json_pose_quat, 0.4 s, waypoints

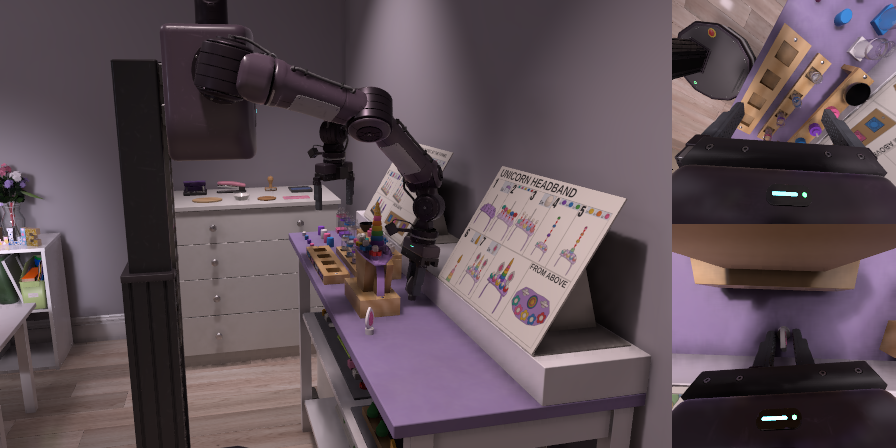R 512 -43 28, -18 -2 -98, -13 99 0, 24. L 383 305 183, 0 0 -100, 87 50 0, 110. Base. Camera 57 -1337 514, 19 95 -23, 98 -20 -1
{"right": {"position": [0.512, -0.043, 0.028], "rotation": [0.088, 0.063, -0.994, 0.004], "gripper": 0.024}, "left": {"position": [0.383, 0.305, 0.183], "rotation": [0.002, 0.499, 0.866, -0.002], "gripper": 0.110}, "base": [0.000, 0.000, 0.000]}

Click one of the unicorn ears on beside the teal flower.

{"right": {"position": [0.511, -0.042, 0.028], "rotation": [0.087, 0.063, -0.994, 0.004], "gripper": 0.000}, "left": {"position": [0.383, 0.306, 0.183], "rotation": [-0.002, 0.496, 0.869, -0.001]}}
